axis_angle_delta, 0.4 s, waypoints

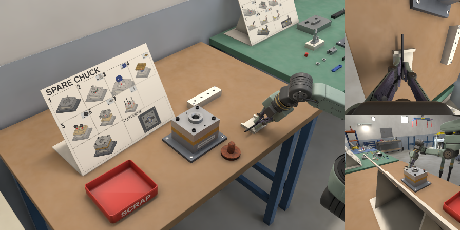R 636 -167 34, 49 0 -87, 87 0 49, 5. Base. Camera 81 730 880, 59 -51 -63, -66 -75 -1

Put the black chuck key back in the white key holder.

position: 0.0 0.0 -0.8; rotation: 0.06 -1.00 0.05 0.8; gripper: 0.0
base: 0.0 0.0 0.0
